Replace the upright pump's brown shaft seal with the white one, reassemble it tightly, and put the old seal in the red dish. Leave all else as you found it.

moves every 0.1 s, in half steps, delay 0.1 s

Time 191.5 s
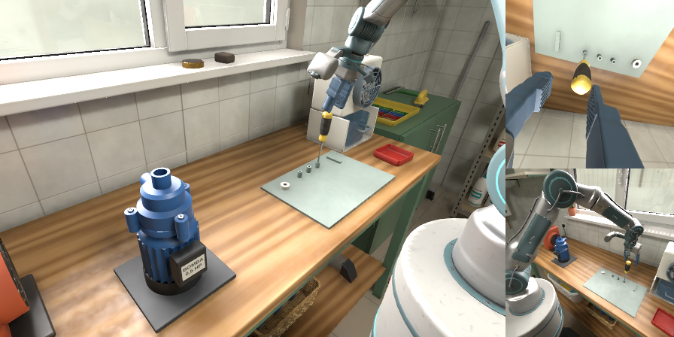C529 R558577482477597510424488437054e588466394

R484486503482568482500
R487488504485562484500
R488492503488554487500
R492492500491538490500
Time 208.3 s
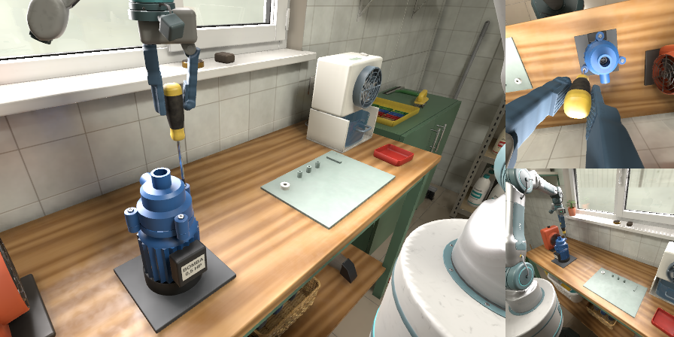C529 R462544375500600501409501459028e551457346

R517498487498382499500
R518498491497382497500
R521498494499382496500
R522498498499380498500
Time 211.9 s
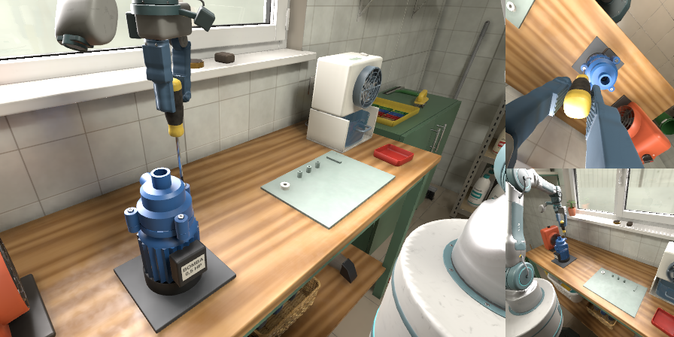C529 R463542373501600500453500411028e553456345

R494496514501622502500
R499498517501624502500
R501498518501624502500
R505496517501624502500
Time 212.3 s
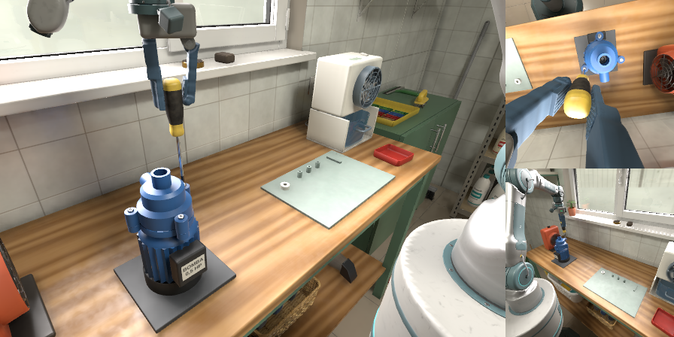C529 R462542377501600499402501481028e550458347

R508496514502620501500
R511496509502610501500
R512498505502596501500
R509498502502558499500
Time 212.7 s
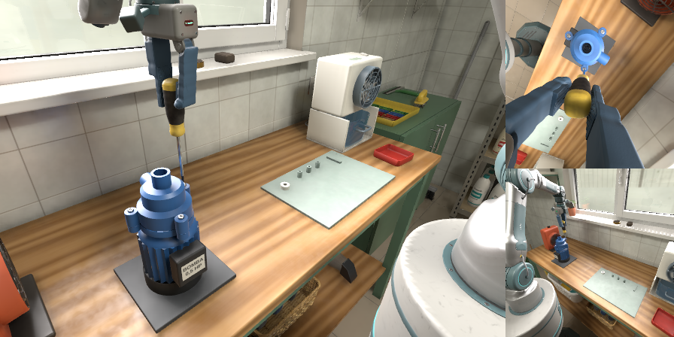C529 R463542380500600500420500560028e551457348

R506498500500522500500
hold
R504498499500500500500
hold
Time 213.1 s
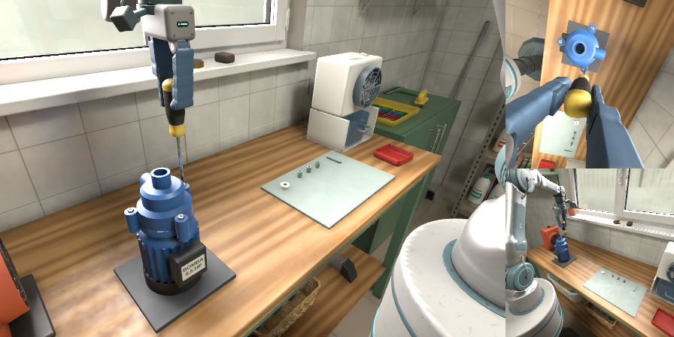C529 R463543380500600500432500573028e551457348

R506504498
R506508498500498500500
R503506497500484500500
R496500495500464500500
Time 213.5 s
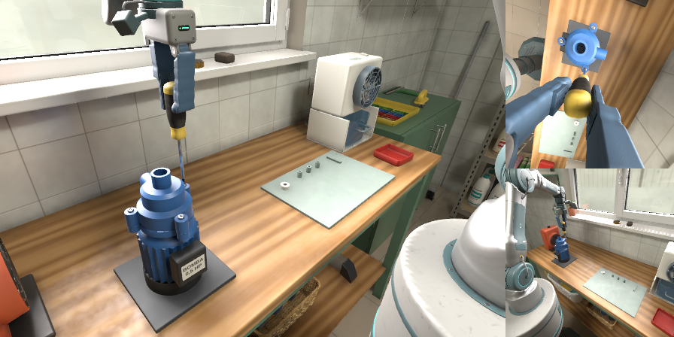C529 R464544380500600500431500572028e551457348

R492500488500428500500
R491500484500398500500
R496500478500382500500
R500498479498380501500
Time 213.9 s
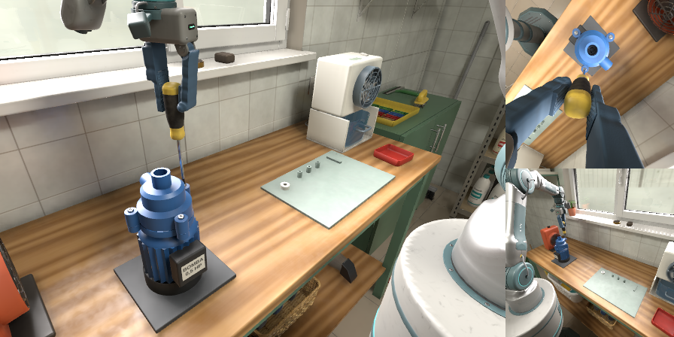C529 R462544378501600501403501524028e550458347

R506498479498380501500
R509498483496380501500
R514498483498382501500
R514500485498382499500
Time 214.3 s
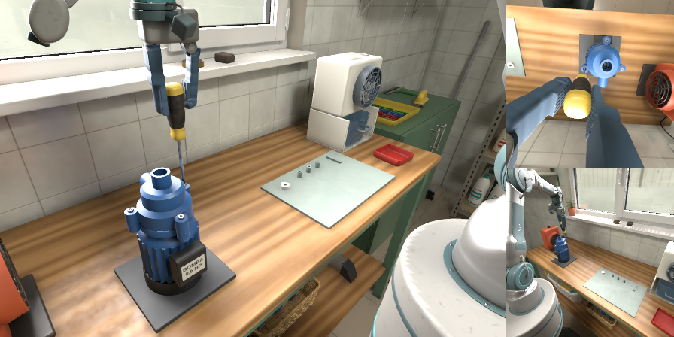C529 R463544374500600501419501441028e551457345

R517500489499380498500
R521498492499380498500
R522498498499382498500
R521500502499382496500
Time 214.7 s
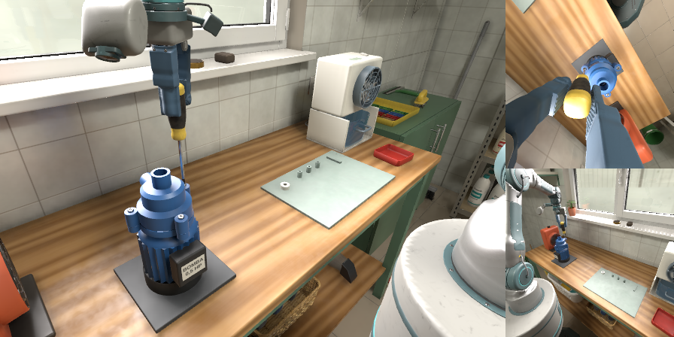C529 R466544372499600501493501400028e555455344

R520500505499380496500
R519500507501380496500
R515500510501382498500
R513500515503382497500
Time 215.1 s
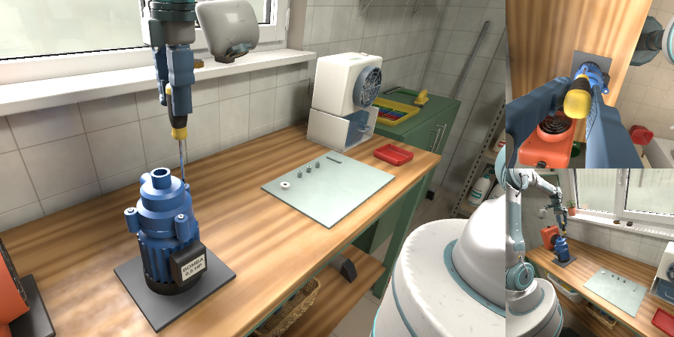C529 R469544374499600500571500430028e557454344

R509500516503382497500
R505500517503380497500
R501500518504380499500
R499500517504382499500
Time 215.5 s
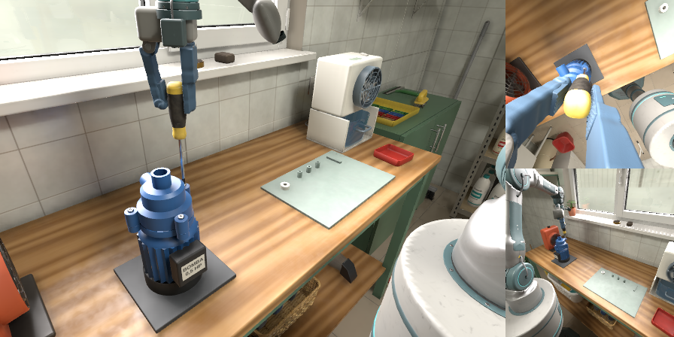C529 R470544377500600499600500509028e557454346

R495500512504382499500
R494500508504388501500
R497500503502428501500
hold
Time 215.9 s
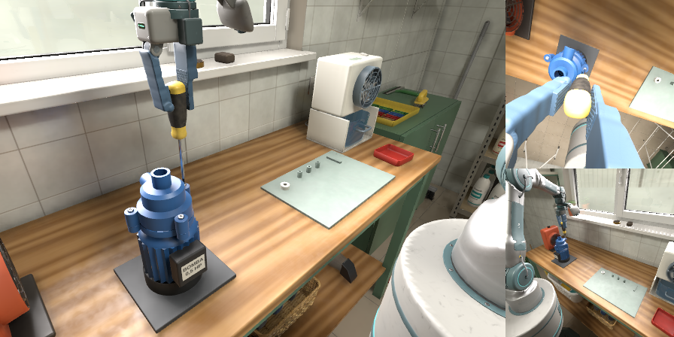C529 R469544380500600499562500579028e555455347

hold
hold
R503492497500508500500
R505486494500524500500
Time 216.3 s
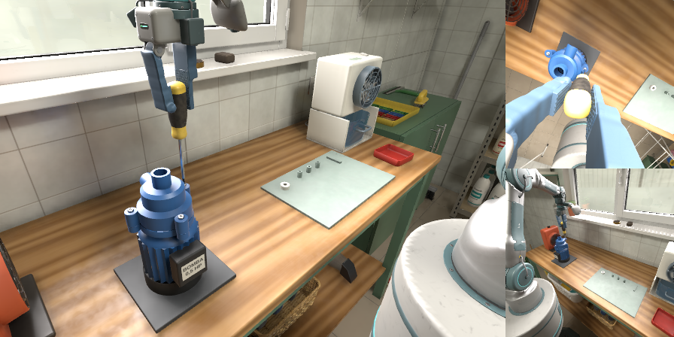C529 R469544380500600500560500580028e555455347

R509486489501564502500
R514490483501600502500
R513494480500620500500
R506496479498622499500
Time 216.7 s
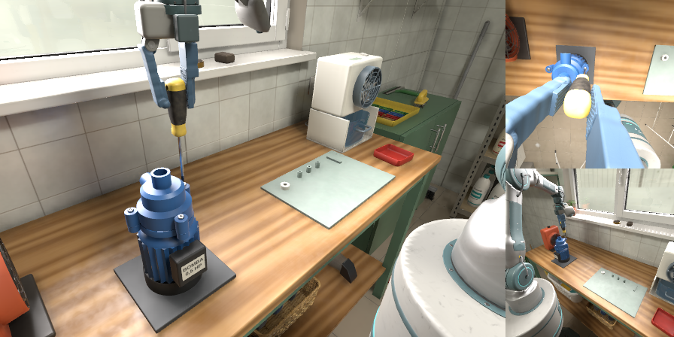C529 R471542377500600501596500529028e558453345

R499498482498622501500
R497498482498622501500
R493496483498622501500
R490496486498622501500
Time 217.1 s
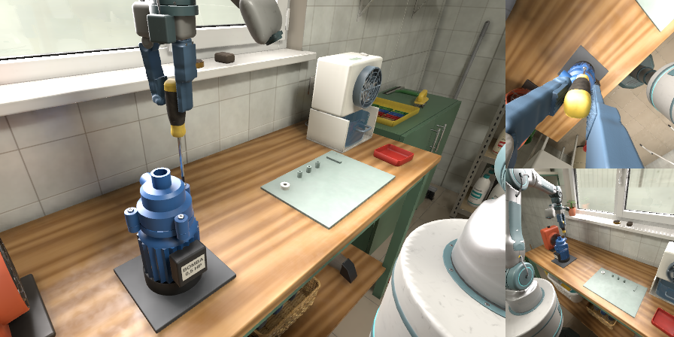C529 R470542374500600500589500454028e558453344

R486496489499624502500
R486498494499624502500
R484496496499624502500
R484496501501622502500
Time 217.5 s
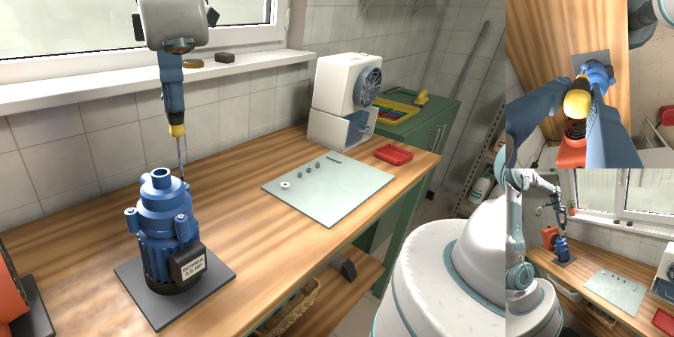C529 R466542372501600500508499400028e554455345

R485498505501622502500
R488498510501624502500
R493496512499624502500
R494496516501624502500
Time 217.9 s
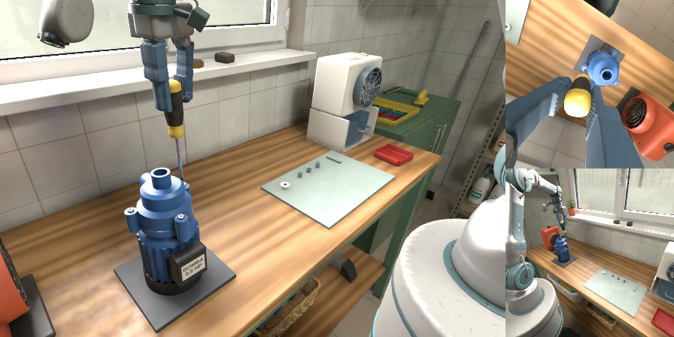C529 R463542374501600500435500424028e552457345

R499498517501624502500
R501498516502624501500
R505496517502624501500
R509496516502622501500
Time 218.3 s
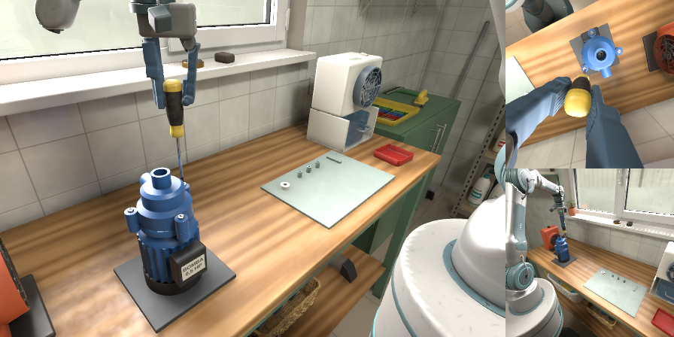C529 R462542378501600499400501503028e550458347

R513498509501612502500
R514498504502594501500
R508500500502556501500
R504500499502522499500
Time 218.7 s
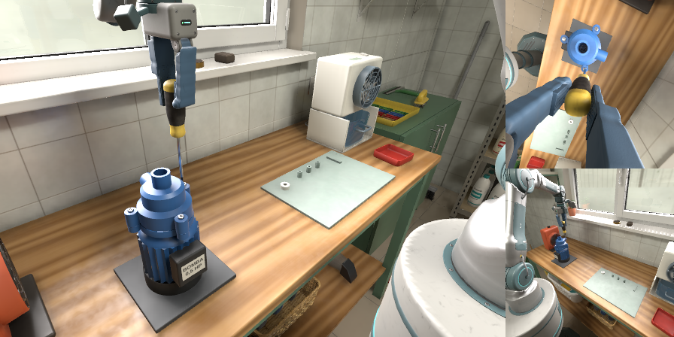C529 R464542380500600500429500571028e552457348

hold
hold
R504496499
R506492498
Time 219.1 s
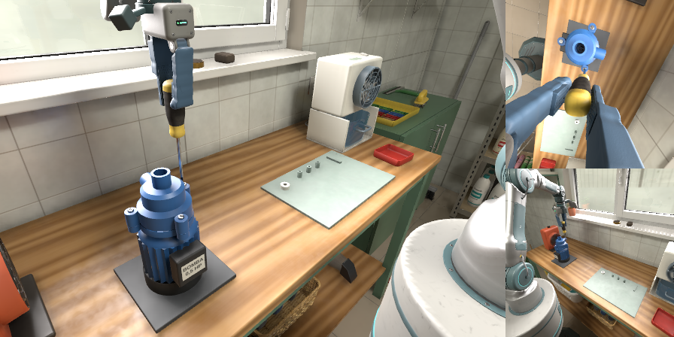C529 R463542380500600501432500574028e551457348

R508492500
R509494502
R507496502498500501500
hold
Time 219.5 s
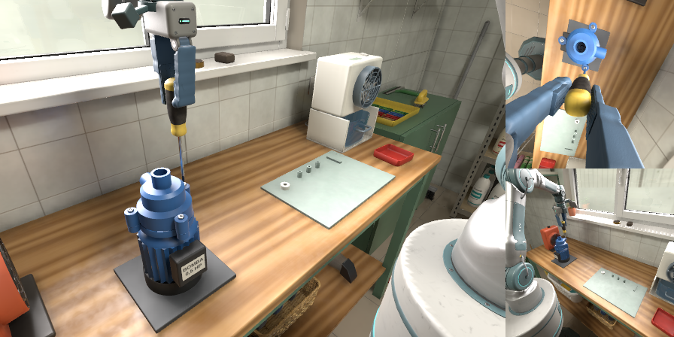C529 R464541380500600500432500573028e552457348

R504498499
hold
hold
hold
R504504499
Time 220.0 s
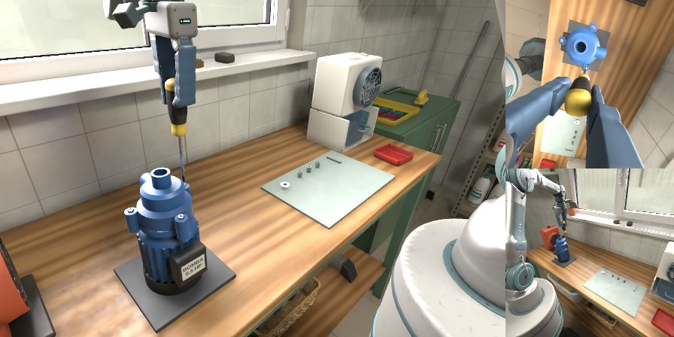C529 R464542380500600500432500573028e552457348

R504510499
hold
R502502499
hold
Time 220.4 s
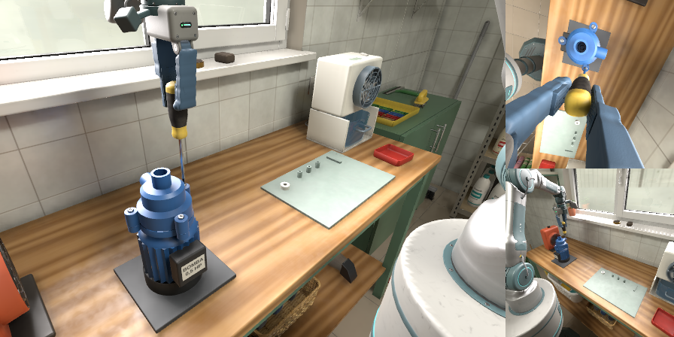C529 R464543380500600500432500573028e552457348

hold
R501500496502484499500
R498500494502462499500
R493500490500428500500
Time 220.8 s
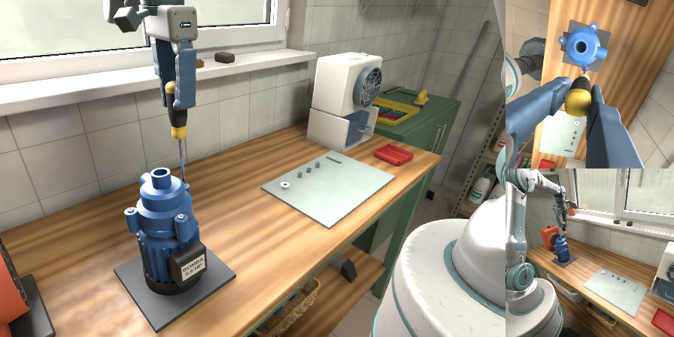C529 R464543380500600500429500571028e552457348

R492500488500398500500
R493500483500382500500
R497500482499380502500
R503500480498380501500
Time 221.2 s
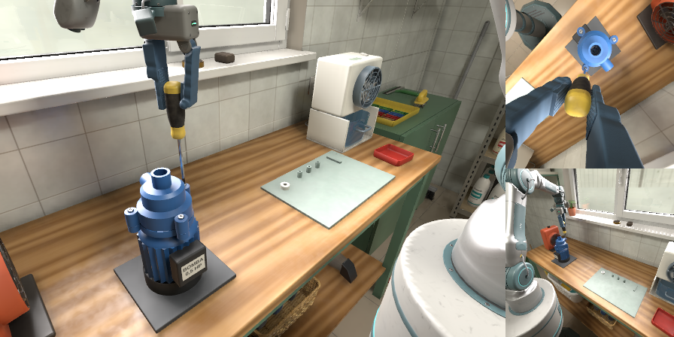C529 R462543378501600501401501513028e550458347

R505500482498380501500
R509500483498380501500
R512500484498380501500
R515500487498380501500
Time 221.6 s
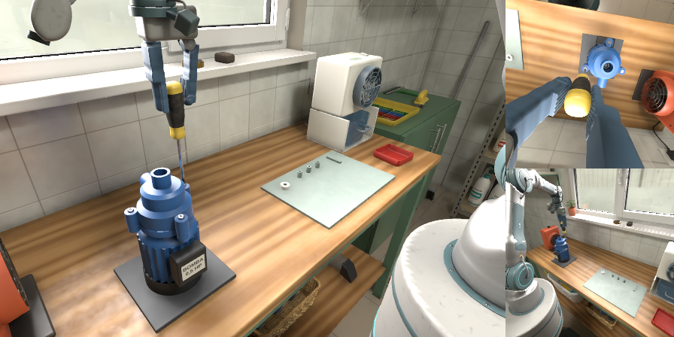C529 R463543375500600501425501433028e551457346

R517500489499378498500
R519500492499378498500
R520500496499380498500
R521500500499380498500
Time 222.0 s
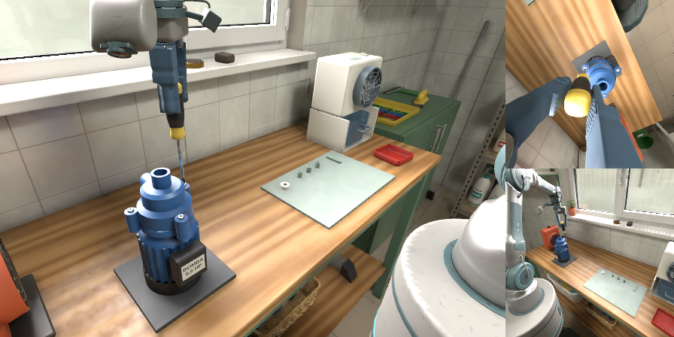C529 R466543373500600501503501400028e554455344

R520500505499380498500
R517500508501380498500
R515500510501380498500
R512500513503380497500
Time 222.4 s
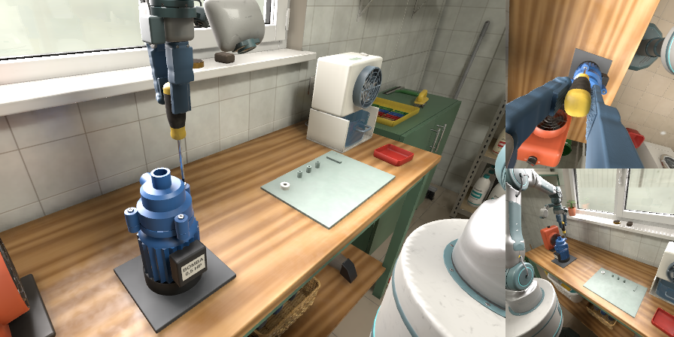C529 R469543374499600499584500446028e557454345

R509500516503380497500
R505500517504380499500
R503500516502380499500
R498500513502380501500
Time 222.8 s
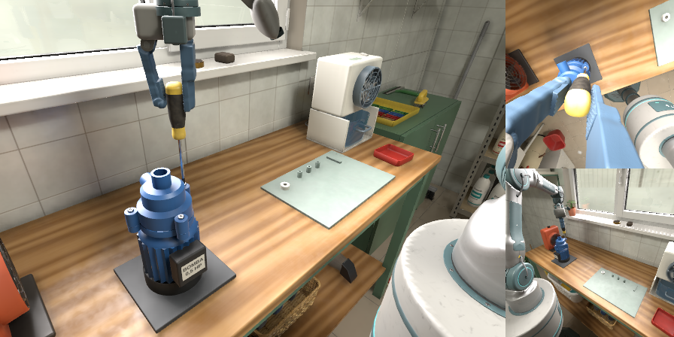C529 R470543377500600499598500519028e557454346

R496500507504388501500
R497500503504428501500
R500500500502472501500
hold
